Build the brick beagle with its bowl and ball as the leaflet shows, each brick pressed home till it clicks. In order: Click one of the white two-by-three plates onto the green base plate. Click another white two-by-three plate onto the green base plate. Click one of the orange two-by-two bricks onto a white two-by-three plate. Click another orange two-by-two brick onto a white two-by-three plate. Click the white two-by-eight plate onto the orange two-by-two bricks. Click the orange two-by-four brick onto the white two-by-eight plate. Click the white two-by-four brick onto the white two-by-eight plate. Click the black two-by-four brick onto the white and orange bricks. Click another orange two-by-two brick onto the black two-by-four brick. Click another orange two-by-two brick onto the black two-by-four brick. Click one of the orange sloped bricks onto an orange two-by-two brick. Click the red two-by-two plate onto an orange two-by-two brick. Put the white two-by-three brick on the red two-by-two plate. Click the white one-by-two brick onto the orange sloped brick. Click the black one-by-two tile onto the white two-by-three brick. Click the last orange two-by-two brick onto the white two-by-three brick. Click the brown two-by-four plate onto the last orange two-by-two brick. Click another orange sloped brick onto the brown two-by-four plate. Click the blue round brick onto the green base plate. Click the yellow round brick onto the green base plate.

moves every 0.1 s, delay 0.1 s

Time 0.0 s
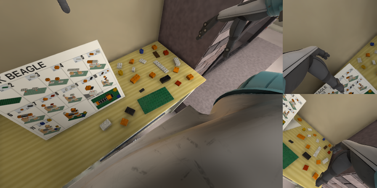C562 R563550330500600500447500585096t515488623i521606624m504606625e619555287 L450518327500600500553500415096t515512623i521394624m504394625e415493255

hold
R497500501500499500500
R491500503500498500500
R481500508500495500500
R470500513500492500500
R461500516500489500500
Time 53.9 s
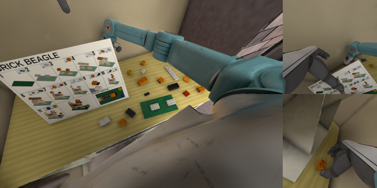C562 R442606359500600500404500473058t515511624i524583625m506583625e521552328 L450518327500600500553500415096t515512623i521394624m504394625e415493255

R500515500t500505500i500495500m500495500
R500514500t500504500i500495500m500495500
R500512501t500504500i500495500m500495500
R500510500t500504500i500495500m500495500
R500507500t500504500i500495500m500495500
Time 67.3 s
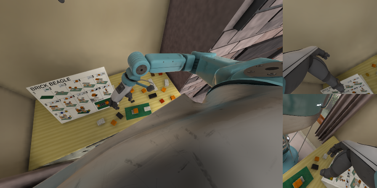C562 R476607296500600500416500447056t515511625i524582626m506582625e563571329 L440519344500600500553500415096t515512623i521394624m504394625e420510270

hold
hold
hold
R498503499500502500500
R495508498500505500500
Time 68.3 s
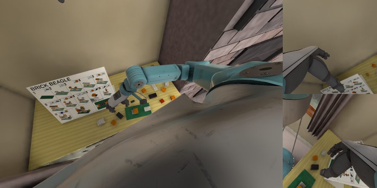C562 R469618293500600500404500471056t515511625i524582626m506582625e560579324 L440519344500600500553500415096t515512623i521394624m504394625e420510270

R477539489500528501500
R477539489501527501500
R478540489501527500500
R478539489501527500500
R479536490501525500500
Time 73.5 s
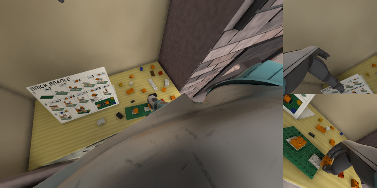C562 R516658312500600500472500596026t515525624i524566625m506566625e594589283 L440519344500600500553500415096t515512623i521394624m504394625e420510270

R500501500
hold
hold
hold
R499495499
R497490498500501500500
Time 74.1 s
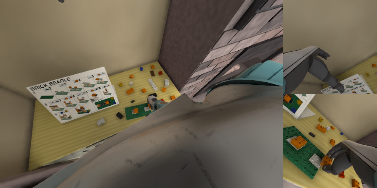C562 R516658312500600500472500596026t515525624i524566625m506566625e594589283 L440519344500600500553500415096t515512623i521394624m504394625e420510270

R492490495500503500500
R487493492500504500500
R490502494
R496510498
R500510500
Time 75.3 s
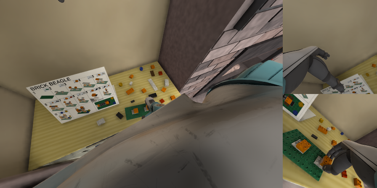C562 R512658310500600500476500597026t515525624i524566625m506566625e590593280 L440519344500600500553500415096t515512623i521394624m504394625e420510270

R500508499500503500500
R501507500
R501504502
R501502502
R500503502
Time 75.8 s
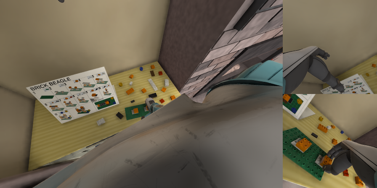C562 R512661310500600500479500598026t515525624i524566625m506566625e589594279 L440519344500600500553500415096t515512623i521394624m504394625e420510270

hold
R499502500500499500500
R500502499500500500500
R501503499500502500500
R501506499500501500500
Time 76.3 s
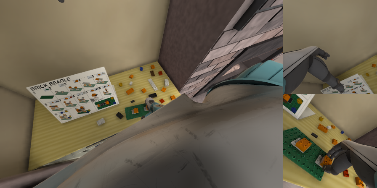C562 R512661310499600500479500598026t515525624i524566625m506566625e589594278 L440519344500600500553500415096t515512623i521394624m504394625e420510270

R500509499
R500511499t505528490i498485495
R501511499
R501511499499499499500t504529490
R501510499
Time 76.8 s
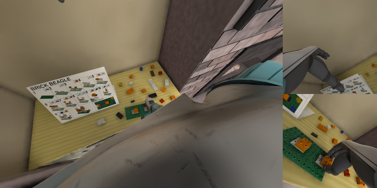C562 R512662311499600501480499598026t514525624i524565625m506565624e588594279 L440519344500600500553500415096t515512623i521394624m504394625e420510271

R501506499
R501503499
R501503499
R501503499
hold
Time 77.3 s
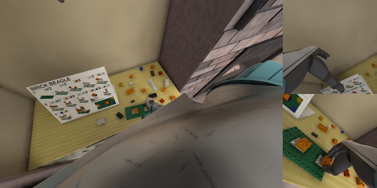C562 R512662310500600500479500598026t515525624i524565625m506565624e588594278 L440519344500600500553500415096t515512623i521394624m504394625e420510271

hold
R501502499t502522494i499489497m500491497
Rt501508498i499496499m500497499
R500501499t500499500i500501500m500501500e500499503
R500500499t500499500
R500497499t500498500i500502500m500502500
R500492499t500498500i500502500m500502500
R500486500t500495500i500507500m500506500
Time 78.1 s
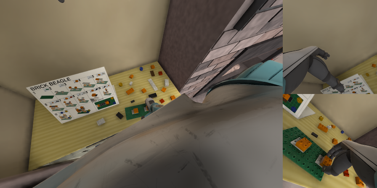C562 R512661310500600500479500598031t515522624i524567625m506568625e589594279 L440519344500600500553500415096t515512623i521394624m504394625e420510270

R501484500t500493500i500510500m500509500
R500486500t500495500
R500491500
R500496500
hold
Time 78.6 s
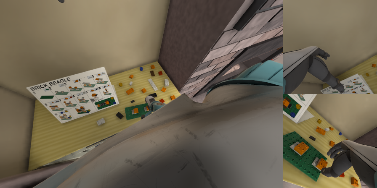C562 R512654310500600500479500598047t515516624i524578625m506577625e590593280 L440519344500600500553500415096t515512623i521394624m504394625e420510270

R500500500
hold
Rm500501501
Rt500497501i499504501m500496499
Rt501489502i497513502m499480488
Rt500480501i495519501m499468468
Rt500477498i494520498m500473458
Rt500483497i494515496m501486466
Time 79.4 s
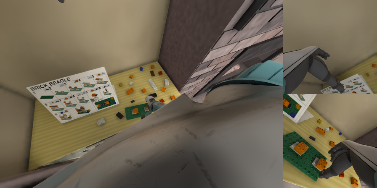C562 R512654310500600500479500598057t515501626i520594627m505551604e590593280 L440519344500600500553500415096t515512623i521394624m504394625e420510270

Ri496509497m501497483
Rm500498493
Rm500500495
hold
hold
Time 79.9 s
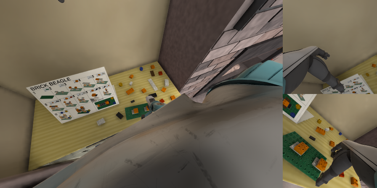C562 R512654310500600500479500598072t515488623i515606624m506544575e590593280 L440519344500600500553500415096t515512623i521394624m504394625e420510270

hold
R501500504500503500500t500509501i500489502
R502501508500506500500t500515501i500483500
R503502515500510500500t500515499i500484496
R504503523500515500500t500511494i500488489
R506503530500521500500t500511488i500489484e484509503
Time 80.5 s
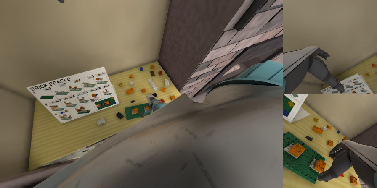C562 R513655314500600500487500599050t515501624i515589624m506544574e589594280 L440519344500600500553500415096t515512623i521394624m504394625e420510271

R507504536500525500500t501511484i500496492e479510505
R507505539500527500500t500505491i501496493e475511505
R507505539500527500500t500503495i500499499e472511506
R508504539500527500500t499503500i500496499m500500499e470509509
R508504539500527499500t500501498i500499499m500499500e468507512
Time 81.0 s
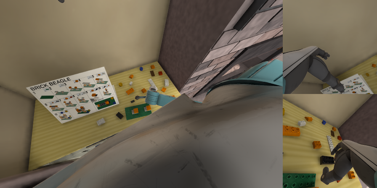C562 R517657333499600500532501595032t516514609i516579609m506544574e577599282 L440519344500600500553500415096t515512623i521394624m504394625e420510270

R508505539501527499500t500502501i501497499m500500499e467505515
R508505538501527500500t500507499i501493497m500500497
R508504537500526500500t500502499i500499499m500501500
R507504536500525500500t500498498i499503500m500500501
R506504531500521499500
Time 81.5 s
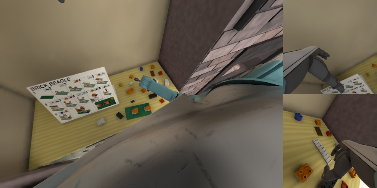C562 R521660353499600499574501567023t515520608i517573607m506544572e559601290 L440519344500600500553500415096t515512623i521394624m504394625e420510270

R505505525501517499500
R503506516501511500500i500501500
R501507509500506500500
R501506504500503500500
R500504501
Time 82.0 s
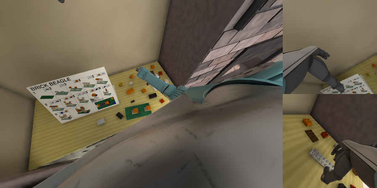C562 R523663365500600499590501544030t516516607i516578608m506544574e547598299 L440519344500600500553500415096t515512623i521394624m504394625e420510270

R500502500
hold
hold
R501508499i500499499
R502516499t501504500i501495499m500500499
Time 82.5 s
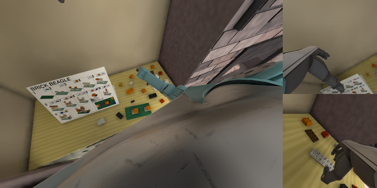C562 R523664365500600500590501543030t516516607i516578608m506544574e546598299 L440519344500600500553500415096t515512623i521394624m504394625e420510270

R501516499t500502499i500498500m500500501
R501511500t500503500i500497500m500500499
R501508500t500500499i500501500m500500501
R500506500
R500503500
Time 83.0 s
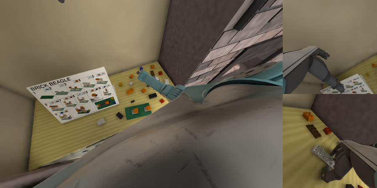C562 R524671365500600500590500543026t516518606i516574607m506544574e544598300 L440519344500600500553500415096t515512623i521394624m504394625e420510270

Rt501500500i500501501
R500502500
hold
Rt501502500i500498501
Rt501504500i500496501
hold
Rt500503500i500496501
Ri500496501
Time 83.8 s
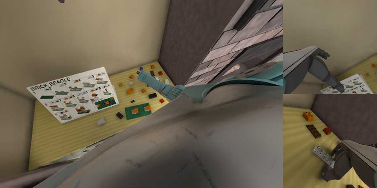C562 R524671365500600500590500543021t517521606i517572607m506544574e544598300 L440519344500600500553500415096t515512623i521394624m504394625e420510271

Ri500496501
Rt500503500i500496501
Ri500496501
Rt500501500i500500501
Rt501504499i501496499m500500498
Rt501509497i502491496m500500497
Rt501513495i502487494m500500497
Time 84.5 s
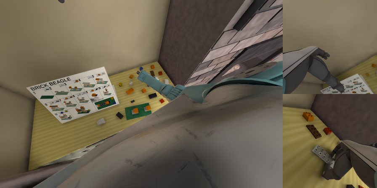C562 R524671365500600500590500543016t517524606i517568607m506544574e544598300 L440519344500600500553500415096t515512623i521394624m504394625e420510271

Rm500500497
Rt501514495i502486494m500500497
Rm500500497
Rm500500497
hold
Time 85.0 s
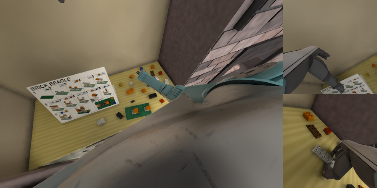C562 R524671365500600500590500543015t517525606i517568607m506544568e544598300 L440519344500600500553500415096t515512623i521394624m504394625e420510271

Rm500500497
R500501499
R500498499m500500497
R500493499
R500484499500499500500
R499477497500497500500m500501498
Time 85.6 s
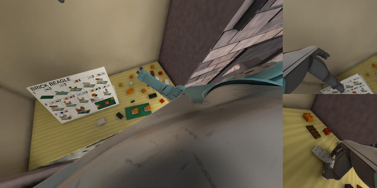C562 R524669365499600500590501544015t517525607i517567607m506544564e544598299 L440519344500600500553500415096t515512623i521394624m504394625e420510270

R495475487500491500500
R490477475500483500500e527507482
R486483465500476500500e532507478
R484490459500473500500e532505477
R483494457500472500500
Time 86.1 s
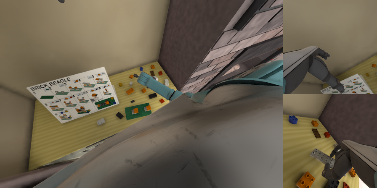C562 R518657351499600500570500571016t517525607i517567607m506545562e559602289 L440519344500600500553500415096t515512623i521394624m504394625e420510271

R483495457500471500500
R483496457500471500500
R483496458499471500500
R482495458499471500500
R483495458500472500500e520494496
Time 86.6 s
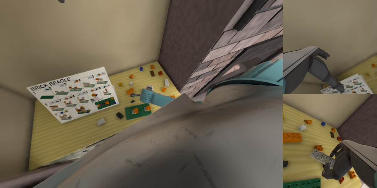C562 R510655330500600500528500596016t517525607i517567607m506545562e571601282 L440519344500600500553500415096t515512623i521394624m504394625e420510271

R484496459500473500500e518494499
R485497462499474500500
R487500468499478500500
R490503476500484501500
R494509486500490501500
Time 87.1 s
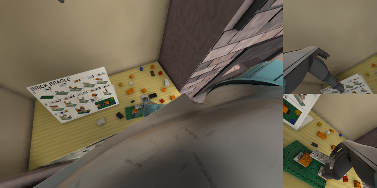C562 R502653310500600500483500598016t517525607i517567607m506545562e579598280 L440519344500600500553500415096t515512623i521394624m504394625e420510270

R498512494500495500500
R500510498
R499505499
R500502500
hold
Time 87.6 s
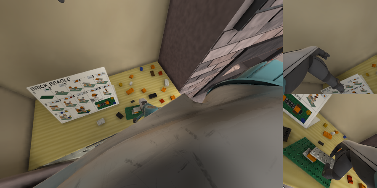C562 R501658307500600500476500597016t517525607i517567607m506545562e580598279 L440519344500600500553500415096t515512623i521394624m504394625e420510270

hold
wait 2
R500499500497500504500
R501498500495499509500
R502498501495499511500
R502500500495500510500e516490507
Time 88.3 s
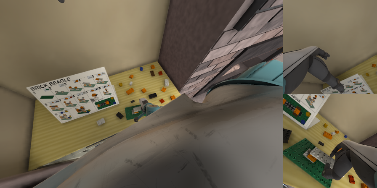C562 R501657307491600496475502597016t517525607i517567607m506545562e585596280 L440519344500600500553500415096t515512623i521394624m504394625e420510270

R501503500497500506500
R500506500
R500505500
hold
R500501500
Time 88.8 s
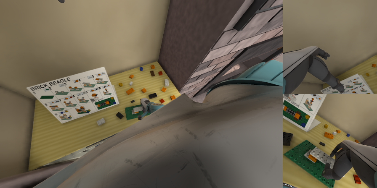C562 R501659307484598492475504597016t517525607i517567607m506545562e587594281 L440519344500600500553500415096t515512623i521394624m504394625e420510270

hold
hold
hold
R500501499
R500503499
R500504499
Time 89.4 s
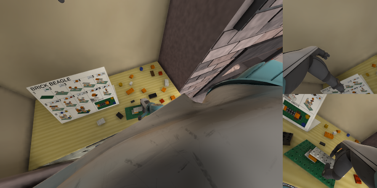C562 R501659307484598492475504597016t517525607i517567607m506545562e586595281 L440519344500600500553500415096t515512623i521394624m504394625e420510270

R500503501
R500502502
R500502502
R500503500
R499503499500499501500
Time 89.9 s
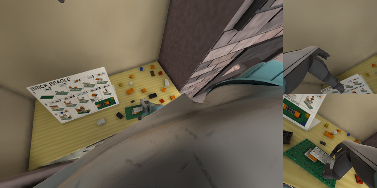C562 R501661307484598492475504597016t517525607i517567607m506545562e586595281 L440519344500600500553500415096t515512623i521394624m504394625e420510270

R500502499500500500500
R502502500500501500500
Rt500515493i502487495
R501503500
hold
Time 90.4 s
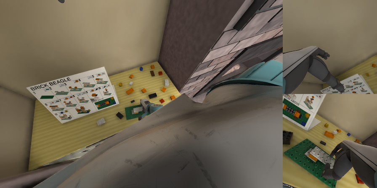C562 R501661307483598492475504597016t517525607i517567607m506545562e586595281 L440519344500600500553500415096t515512623i521394624m504394625e420510271

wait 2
Rt500507497i501493498
R500501501t501500500i500499500
R500500501t500499500i500501500
R500498500501499498500t500498500i500502500
R500495499504499491500t499497500i499503500
R500493498507500485500t499498500m500499503
R500494498506500488500i500502500m500499507
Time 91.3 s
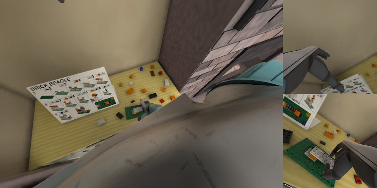C562 R501660307489599495474502597019t517523607i517569607m506545562e584596280 L440519344500600500553500415096t515512623i521394624m504394625e420510270

Rm500499509
hold
Rm500500505
Rt501503499i500497500m500500503
Rt501505499i500495500
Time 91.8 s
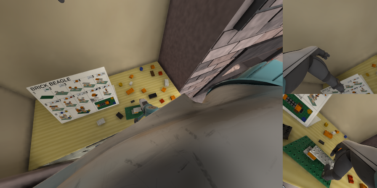C562 R501659307500600500474500597020t517522607i517571607m506543572e581598279 L440519344500600500553500415096t515512623i521394624m504394625e420510270

R500499499t501505500
Ri500495500
R500500500i501495500
R500501500t500502500i501495500
Rt500502500i501495500
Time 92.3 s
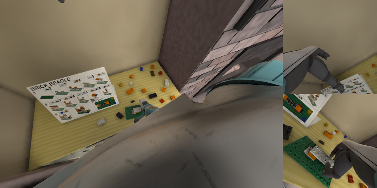C562 R501659307499600500474500597011t518528607i518564608m506543574e581598279 L440519344500600500553500415096t515512623i521394624m504394625e420510270

R500502500t500503499i500495500
Rt500504500i500495500
R500502500t500504500i500495500
R500504500t500504500i501495500
R500507500t500503500i501495500
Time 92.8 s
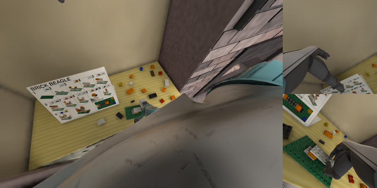C562 R501659307499600500474500597003t518532607i518557608m506543574e581598279 L440519344500600500553500415096t515512623i521394624m504394625e420510270

R500511500t500503500i500495500
R500515499t500503501
R500517498i500498501
R501516496t500502502
R501514496t500502502
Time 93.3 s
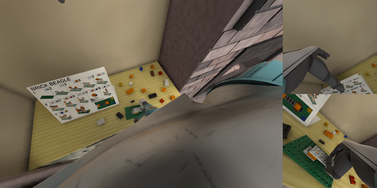C562 R501661308499600501475499597000t517538604i519551606m506543574e580598279 L440519344500600500553500415096t515512623i521394624m504394625e420510271

R501508496e499501502
R501501496
R501498496t500502502
R501496497t500503501
R500497499t501500500
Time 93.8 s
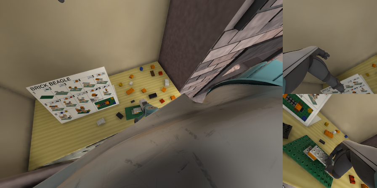C562 R501660307499600500475500597000t517539606i519552608m506543574e581598279 L440519344500600500553500415096t515512623i521394624m504394625e420510270

Rt501503498i501496498m500500499
Rt501505497i501494496m500500497
Rt501506497i501493496
R500499500i501495496
R500497500t500498501i500503499
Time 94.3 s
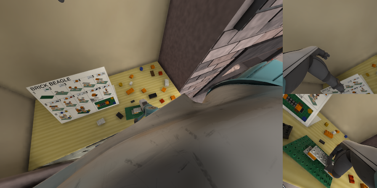C562 R501660307499600500474500597000t518540606i519551607m506543571e581598279 L440519344500600500553500415096t515512623i521394624m504394625e420510270

R500493500t499486502i498517501m500500502
R500488500t497478502i497524501
R500485500t497479500i497521500m500500502
R500487500t499487500i498513499m500500502
R500492500t500494499
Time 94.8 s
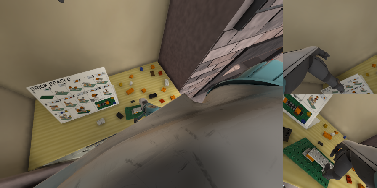C562 R501654307499600500474500597024t515520608i516574608m506543573e581598280 L440519344500600500553500415096t515512623i521394624m504394625e420510270

R500496500t501498499
hold
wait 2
Rt500499501i500501502
Rt501495508i500507510m499501511
Rt503487515i502517517m498514535
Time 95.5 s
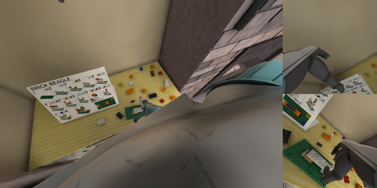C562 R501652306499600500474500597029t516516607i516578608m506543574e582598280 L440519344500600500553500415096t515512623i521394624m504394625e420510270

Rt499478515i505523514m499537547
Rt498478509i507519507m501558538
Rt499485502m502545517
Rt499494499i504503499m502528502
Rt499497499m501513499
